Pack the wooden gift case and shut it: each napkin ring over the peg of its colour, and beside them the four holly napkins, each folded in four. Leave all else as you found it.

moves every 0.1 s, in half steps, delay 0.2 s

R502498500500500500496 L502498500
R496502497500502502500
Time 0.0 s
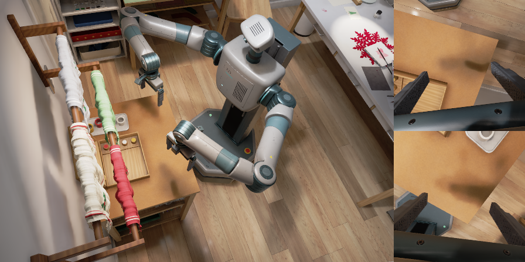C562 R481818468500600500432500573128e450763546 L519809379500600500568500427128e594754341

R487506492497506504486
R467516480497512508500
R444526468494520511486
R426536459491526515500
R414540455489528516486
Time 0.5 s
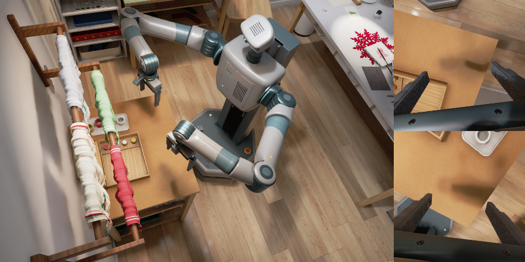C562 R476820465497600498436499577097e450765545 L519809379500600500568500427128e594754342

R410544455489530518500
R408544454489530518488e497520483
R409542452489532518500
R410540455489530518495
R425534461491526517500
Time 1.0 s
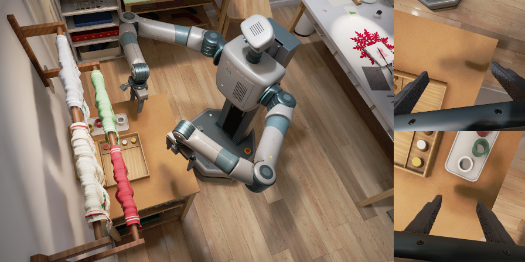C562 R455830455483598493457499590066e449770543 L519809379500600500568500427128e594754342

R442526472492520513500
R464514482494512509500
L504498501
hold
hold
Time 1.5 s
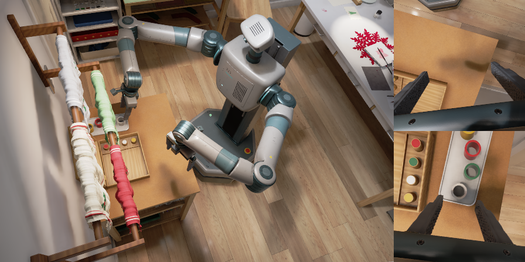C562 R445835450476597492467500594066e449773540 L519809379500600500568500427128e594754341

hold
hold
hold
R504496501
hold
R504496499
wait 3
R502504500
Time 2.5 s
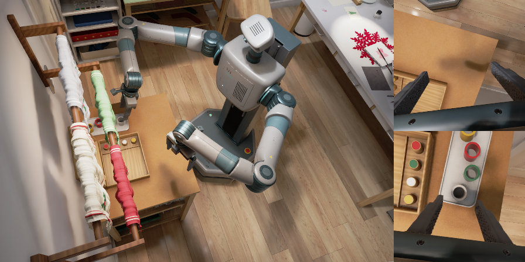C562 R445835450475597491467500594066e449773539 L519809379500600500568500427128e594754341

R500512500500500500497
R496526497
R490538496
R489548494
R487552494
R489552494
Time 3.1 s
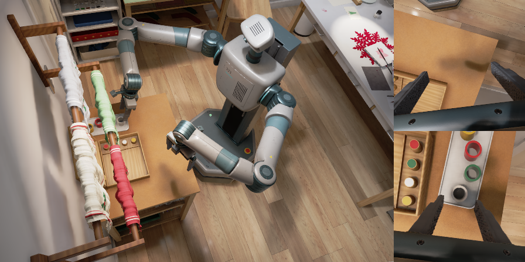C562 R444840449476597492467500594063e449776539 L519809379500600500568500427128e594754341

R489550494500500500497
R492540497
R494528497
hold
hold
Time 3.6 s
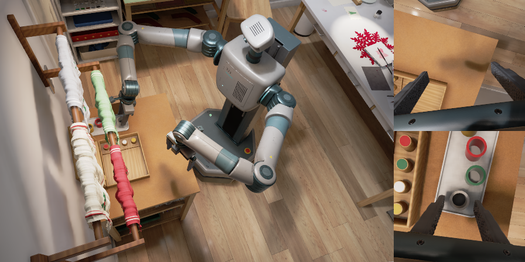C562 R442850448476597492467500594060e449780538 L519809379500600500568500427128e594754341

hold
R502498500500500502494
hold
R502498500500500500494
hold
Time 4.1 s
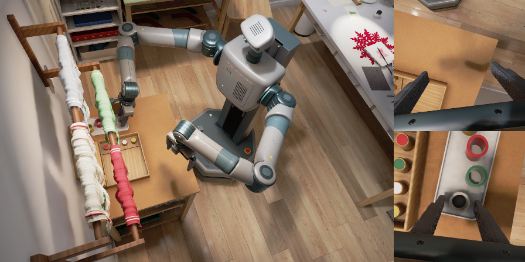C562 R441852448475597492467500594054e449781538 L519809379500600500568500427128e594754341

R502498500500500500494
hold
R502498500500500500494
hold
R502498500500500500494
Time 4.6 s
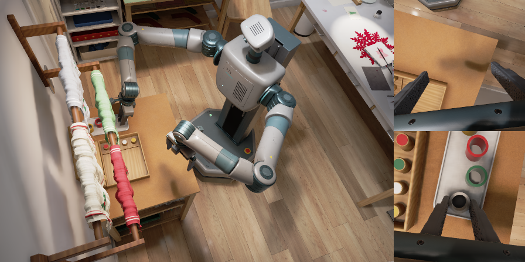C562 R441852448475597492467500594041e449781538 L519809379500600500568500427128e594754341

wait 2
R502490500
R502478500
R502458498
R504442499
R505434495e497468491
R506436487e497466481 Le498500502
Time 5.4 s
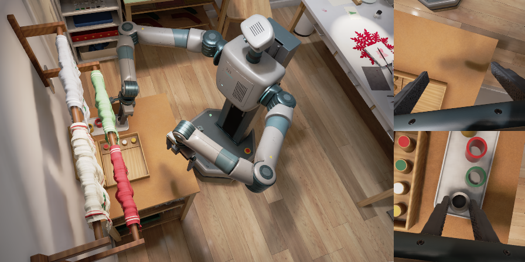C562 R441848448476597491467500594041e449778538 L519809379500600500568500427128e594754341

R509448471
R513464456
R518478440
R520488430
R521494424
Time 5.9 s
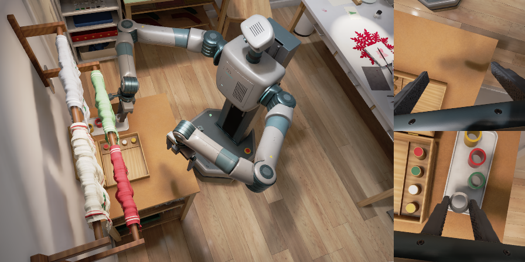C562 R442837443476597492467500594041e448773531 L519809379500600500568500427128e594754342

R523496425
R523498425
R522502427
R520506430
R518512438
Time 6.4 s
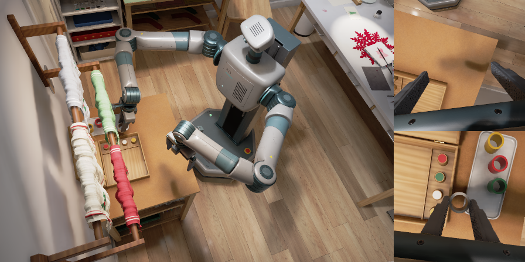C562 R446836427476597492467500594041e448773515 L519809379500600500568500427128e594754342

R514516454
R511518471
R506514487
hold
hold
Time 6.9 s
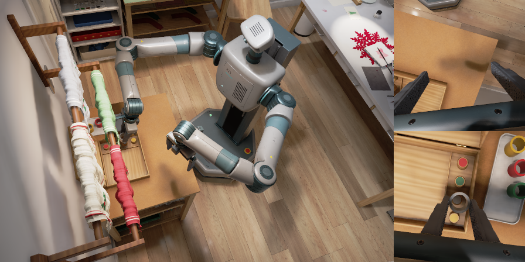C562 R449840416475597492467500594041e450775505 L519809379500600500568500427128e594754342

R502498500
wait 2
R502502500
R502506500
R502516500
R502522502
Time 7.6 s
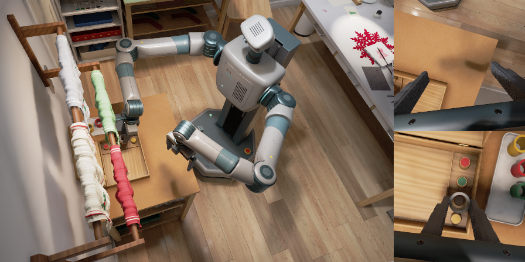C562 R449841416476597492467500594041e450776505 L519809379500600500568500427128e594754342

R502528502
R502528502
R502524500
R502516500
R502508500
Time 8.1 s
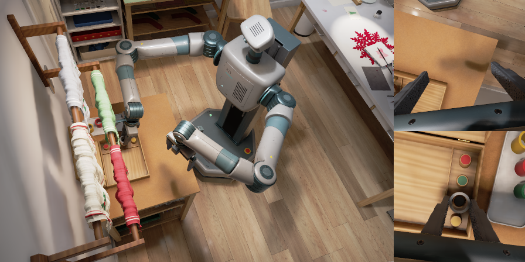C562 R449847416476597492467500594041e450779505 L519809379500600500568500427128e594754342

R502502500500500500513
hold
hold
hold
hold
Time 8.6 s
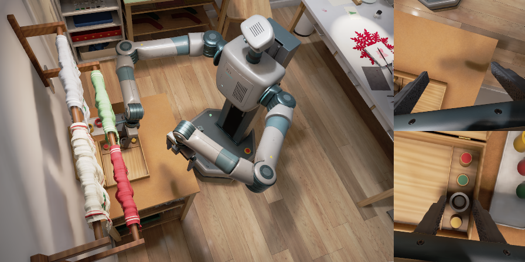C562 R449848416476597492467500594054e450780505 L519809379500600500568500427128e594754342

hold
R502488500
R502478502500500500503
R497464508
R491456517
R483460532
R474470546
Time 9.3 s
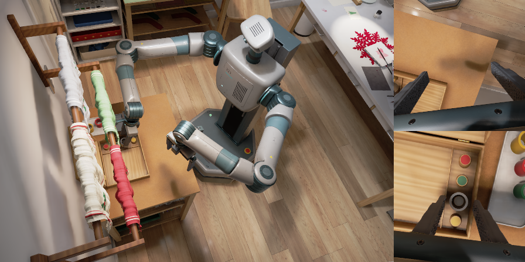C562 R449843417476597492467500594057e450777506 L519809379500600500568500427128e594754342

R464482559
R459492566
R456496570500500500503
R456498572
R458498572
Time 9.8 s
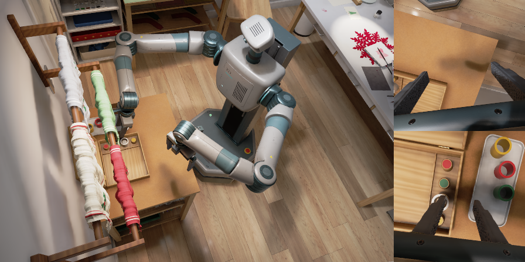C562 R441840428476597492467500594060e448775519 L519809379500600500568500427128e594754342

R456498572
R458500570e501494565
R459504566
R464512559
R470522548
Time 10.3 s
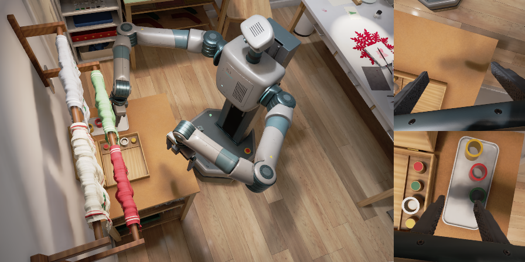C562 R432840443476597492467500594060e448775534 L519809379500600500568500427128e594754342

R480528533
R491526519
R497516508
hold
R502500500
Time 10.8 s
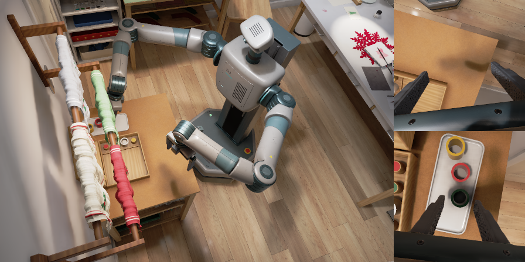C562 R427845450476597492467500594060e449777540 L519809379500600500568500427128e594754342

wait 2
R502504500
R500510500
R496520499
R494526497
R494526497
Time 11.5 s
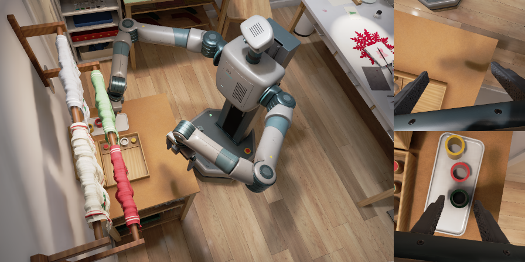C562 R427847450476597492467500594060e449778540 L519809379500600500568500427128e594754342

R496520497
hold
R502504500
hold
R502500500500500502494
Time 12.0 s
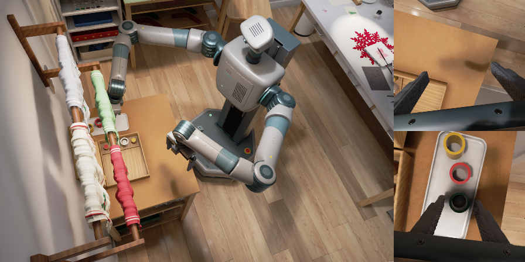C562 R426851449476597492467500594060e449780540 L519809379500600500568500427128e594754342

R502498500
R502498500500500500494
R502496500500500500494
R502496500500500500494
R502496500500500500494
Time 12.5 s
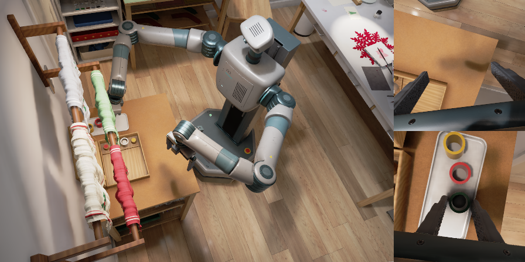C562 R426852450475597492467500594048e449780540 L519809379500600500568500427128e594754342

R502498500500500500494
R502498500500500500494
hold
hold
R502498500500500500494
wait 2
R504488501
R504474501
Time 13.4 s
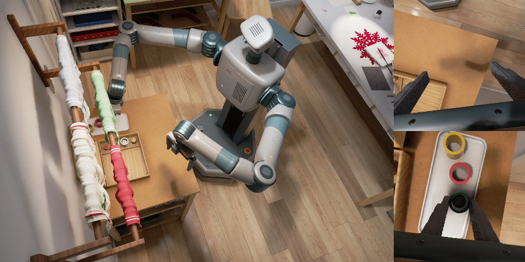C562 R425852450476597492467500594041e449780540 L519809379500600500568500427128e594754342

R504450499
R506432499
R510426489
R514432478
R517452456
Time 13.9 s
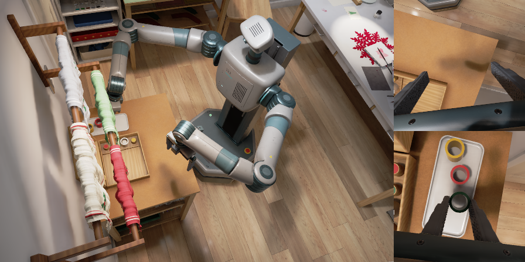C562 R426841449476597491467500594040e449776540 L519809379500600500568500427128e594754342

R522470439
R527484423
R530492416
R531496412
R531498410
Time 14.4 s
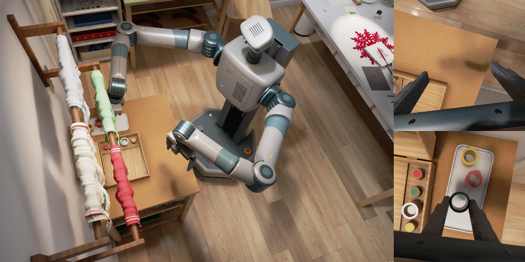C562 R430836437476597492467500594040e448774527 L519809379500600500568500427128e594754342

R529498412e507496408
R529502414
R527512423
R523522435498500502500
R515528456
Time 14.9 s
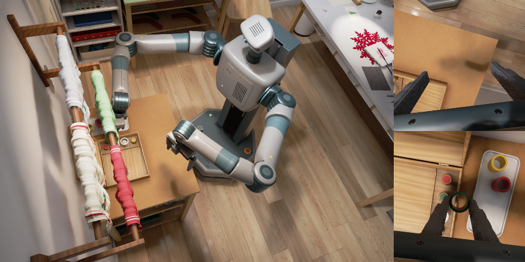C562 R436837418476597492467499594040e449773509 L519809379500600500568500427128e594754342

R510526475
R508518489
hold
R502502500
hold
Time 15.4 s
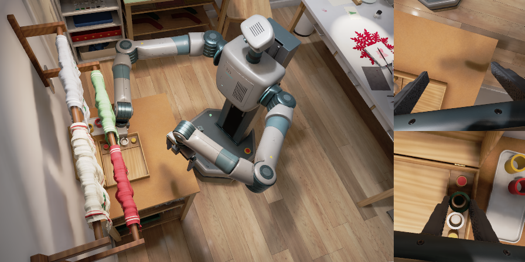C562 R438842412475597491467500594040e450776503 L519809379500600500568500427128e594754342

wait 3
R502500500
R502504500
R502510500
R502516500
R502522500
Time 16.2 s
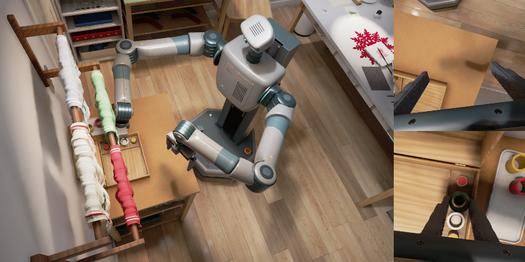C562 R438843412475597491467500594040e450776503 L519809379500600500568500427128e594754341

R502522502
R502518502
R502512502
R502506500
R502502500500500500514
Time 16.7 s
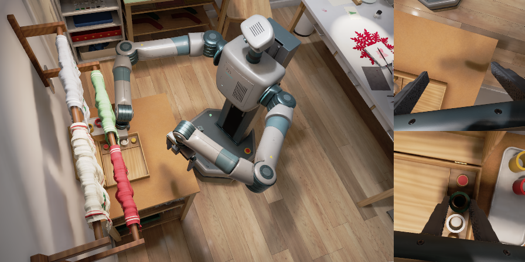C562 R438847412475597491467500594040e450779503 L519809379500600500568500427128e594754342

hold
hold
hold
hold
hold
